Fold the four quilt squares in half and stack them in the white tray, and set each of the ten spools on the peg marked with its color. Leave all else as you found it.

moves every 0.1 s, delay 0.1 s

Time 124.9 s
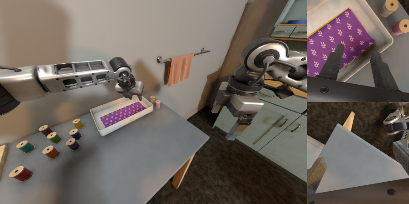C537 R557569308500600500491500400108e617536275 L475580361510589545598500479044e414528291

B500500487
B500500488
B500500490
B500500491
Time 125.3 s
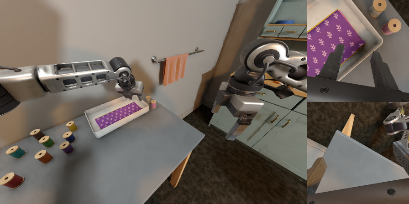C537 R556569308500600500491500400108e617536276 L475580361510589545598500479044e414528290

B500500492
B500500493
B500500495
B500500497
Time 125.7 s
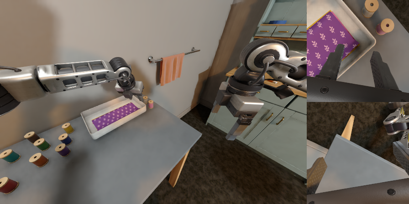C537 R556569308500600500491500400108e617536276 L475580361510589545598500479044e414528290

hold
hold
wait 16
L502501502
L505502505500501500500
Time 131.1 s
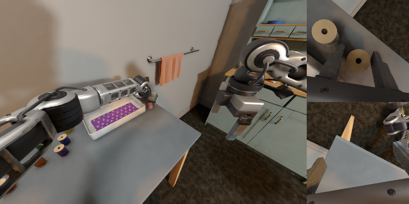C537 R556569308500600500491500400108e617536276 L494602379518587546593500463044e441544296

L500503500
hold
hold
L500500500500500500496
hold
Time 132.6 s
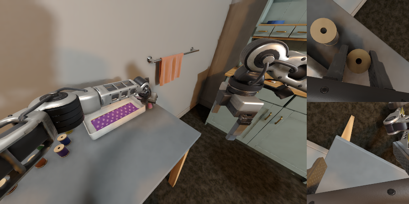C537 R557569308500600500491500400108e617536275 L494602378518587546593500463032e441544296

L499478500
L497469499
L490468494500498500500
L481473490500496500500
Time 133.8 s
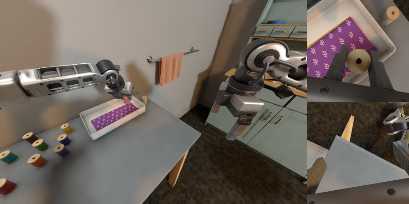C537 R556569308500600500491500400108e617536275 L458580360505586550599500489032e402528284

L461500472500490500500
L461501472500490500500
L461501472499490500500
L461501472499490500500
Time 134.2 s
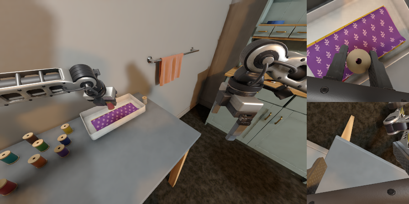C537 R557570308500600500491500400108e617536275 L441580347498586550600500504032e388528272

L461501472499491500500
L461501472500491500500
L462500472500490500500e479499465
L462500471499490501500
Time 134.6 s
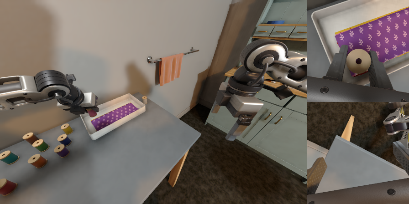C537 R557569308500600500491500400108e617536276 L424580335491586550598500518032e377528257

L461500472499490501500
L461501472500490500500
L461501471500490500500
L462500471499490500500
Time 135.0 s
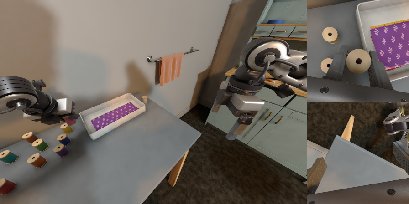C537 R557569308500600500491500400108e617536276 L407580322483586548594500533032e370531240

L462500471499490500500
L463500470500490500500
L466501467500489500500
L470501463500488500500
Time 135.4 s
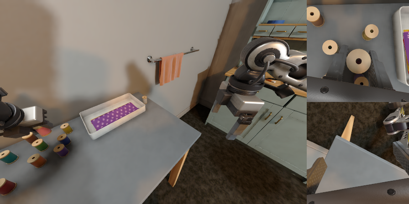C537 R557569308500600500491500400108e617536276 L391580308477587544588500547032e368534221

L472500461500488500500
L473500460499488500500
L473500460499488500500
L473500460500487500500
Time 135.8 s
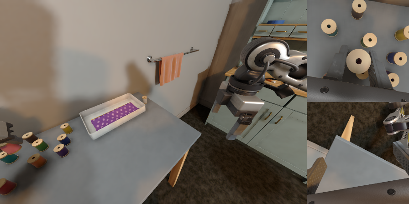C537 R557569308500600500491500400108e617536276 L378580291469587539578500563032e371537202

L473500460500487500500e516511461
L473501460499488500500e518513462
L474501460499488500500
L474501459500488501500
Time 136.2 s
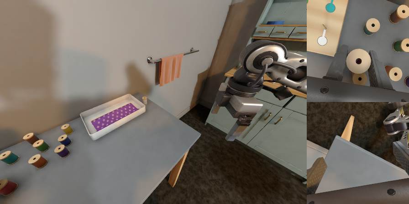C537 R557570308500600500491500400108e617537275 L365582271462587531563500578032e379543184

L473500460500487501500
L473500460500487500500
L472501462499488500500e519506479
L469503467499489500500e515506484
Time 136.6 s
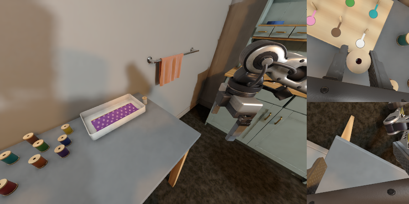C537 R557569308500600500491500400108e617536276 L353581254456587523547500588032e389544172

L463506476500490500500e507504494
L459509484500491500500
L461510489500492500500
L467508492500493501500
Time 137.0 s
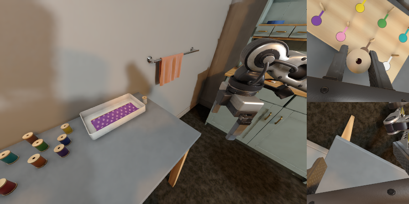C537 R557569308500600500491500400108e617536276 L338585247455587518536500593032e390545171

L476506495500495501500
L486504497
L494502499500499500500
hold
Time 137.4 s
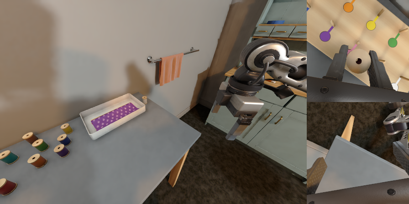C537 R557569308500600500491500400108e617536276 L331587246453587516532500595032e388544172

hold
hold
L499500501e499504502
L497500502
L494500503
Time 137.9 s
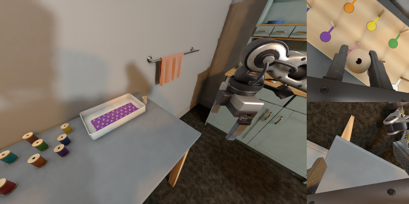C537 R557569308500600500491500400108e617536276 L330586246453587516532500595032e387545173

L492500503500500501500
L490500504
L489500505
L490502504
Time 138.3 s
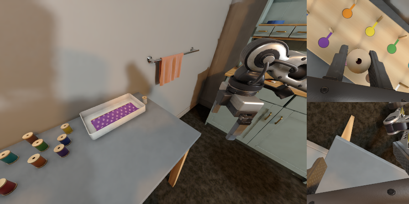C537 R556569308500600500491500400108e617536276 L326587248453587516532500595032e385544176

L493503503
L495503502
L497503501
hold
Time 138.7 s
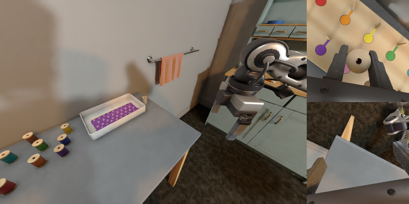C537 R556569308500600500491500400108e617536276 L323588249453587516531500595032e384544177

hold
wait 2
L500501500
L500503500
L500505500
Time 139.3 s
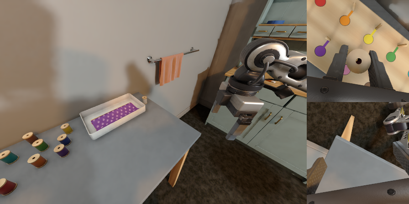C537 R557569308500600500491500400108e617536276 L323588249453587516532500595032e384544177

L500506500
L500506500
L500505500
L500505500
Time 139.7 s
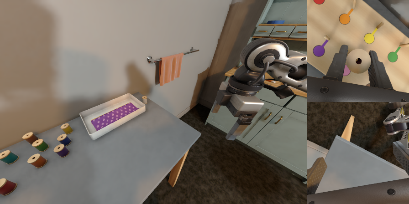C537 R557569308500600500491500400108e617536276 L323591249452587515531500595032e384544177

L500506500
L500506500
L501505500
L501505500
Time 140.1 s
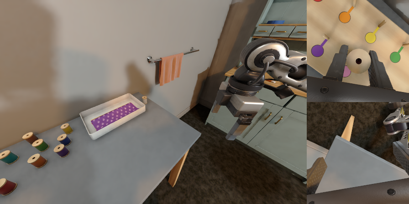C537 R557569308500600500491500400108e617536276 L323594249452587515531500595032e384544177

L500505500e500504501
L499506500
L500506500
L500504500
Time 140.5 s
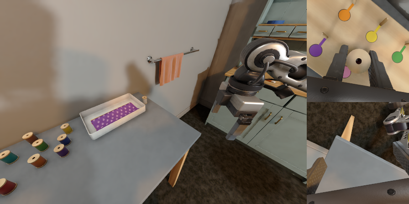C537 R557569308500600500491500400108e617536276 L323596249452587516532500595032e384545177

L500503500
L500502500
hold
hold
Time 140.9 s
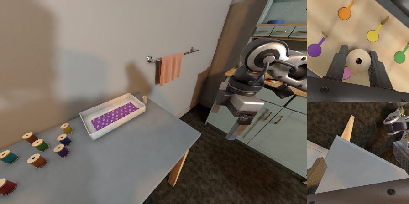C537 R557569308500600500491500400108e617536276 L323597249452587516531500595032e384545177

L500500500500500500511
hold
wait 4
L500499500
L500494500
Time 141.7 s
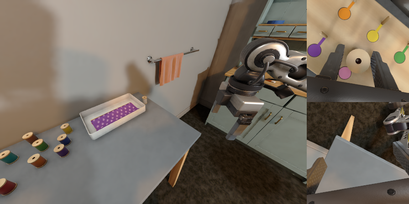C537 R556569308500600500491500400108e617536276 L323597249452587516531500595043e384545177

L500487500
L501478500
L504473503499501500500
L512476511499504500500e498499502
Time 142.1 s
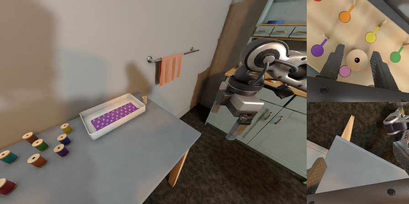C537 R557569308500600500491500400108e617536276 L324590249452587516532500595043e384543177

L516484516500506501500e498502503
L511492511
hold
hold
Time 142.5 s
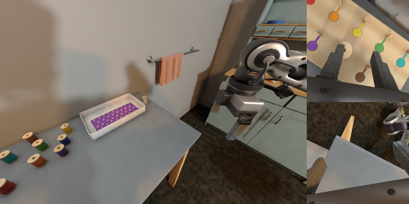C537 R557569308500600500491500400108e617536276 L329584254453586518537501593043e383544178

hold
hold
L514499514500505500500
L529498527501509500500
L535498532501511500500
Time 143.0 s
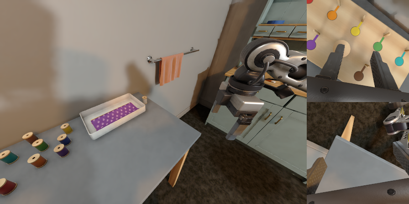C537 R557569308500600500491500400108e617536276 L335583259454586522543501590043e382543179

L534499531500511500500e492500512
L534499531500511501500
L534499531501511501500
L534500531501511500500
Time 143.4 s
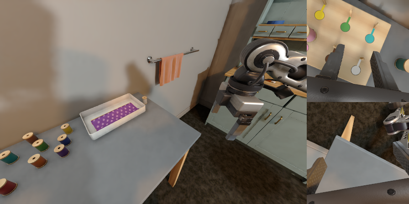C537 R556569308500600500491500400108e617536276 L350583273457585530558501582043e378542185

L534500531500511500500
L535500531500511500500
L535500531501511500500e489497526
L534500531501511500500e489496527
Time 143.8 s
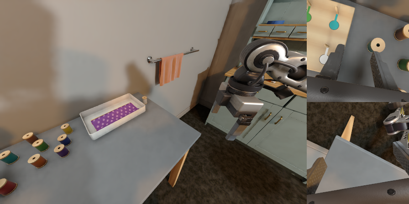C537 R557569308500600500491500400108e617536275 L363583285462585536569501572043e373540196

L534500531501511500500e490494531
L535501531500511500500
L535500531501511501500
L535500530501511501500
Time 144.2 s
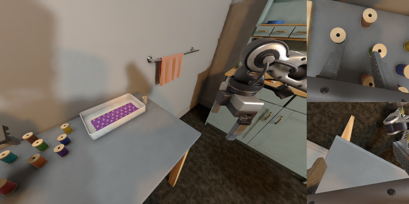C537 R557569308500600500491500400108e617536276 L379583299468585542580501560043e369536211

L534500530501511500500
L534500531501511500500
L535500531501511500500
L535499531501511500500
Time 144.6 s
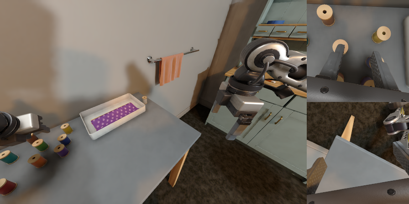C537 R557569308500600500491500400108e617536276 L394583312474584548589501546043e368533228

L535500530500511500500e506490539
L534500530501511500500
L534499530501511500500
L535500530501511500500
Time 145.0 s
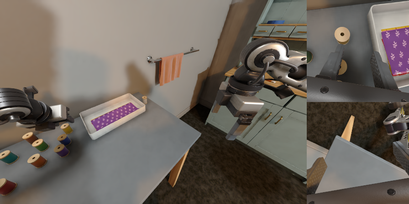C537 R556569308500600500491500400108e617536276 L409583326483583552595501530043e372530245

L536500530501511500500
L535500530501511500500
L535500530501511500500
L535500530501511500500e519496531
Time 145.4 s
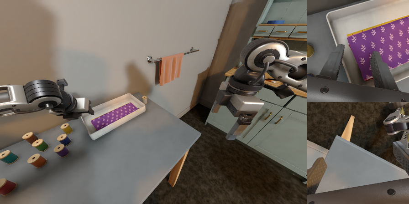C537 R556569308500600500491500400108e617536276 L425583339491583555599501514043e379529261

L535500530501511500500e521497530
L535500530501511499500e522498528
L535500529501511499500
L535500529501511500500
